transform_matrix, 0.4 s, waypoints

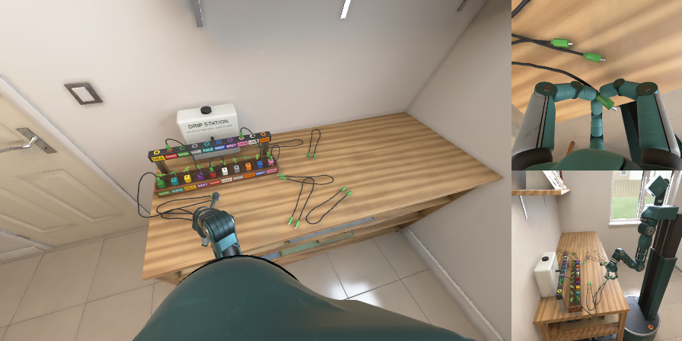R 378 86 58, 13 5 -99, -80 -58 -13, 9, tips 0 -10 133, 12 7 137, -12 7 137. Base. Camera 104 -19 708, 62 -15 -77, -24 -97 0
matrix: 0.584 -0.802 0.126 0.378 -0.811 -0.583 0.052 0.086 0.032 -0.133 -0.991 0.058; gripper: 0.009; thumb: 0.000 -0.010 0.133; index: 0.012 0.007 0.137; middle: -0.012 0.007 0.137
base: 0.000 0.000 0.000

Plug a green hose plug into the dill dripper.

matrix: 0.287 -0.885 0.366 0.393 -0.950 -0.313 -0.012 -0.066 0.126 -0.344 -0.930 0.084; gripper: 0.000; thumb: 0.000 -0.003 0.128; index: -0.007 -0.004 0.122; middle: 0.008 -0.005 0.121
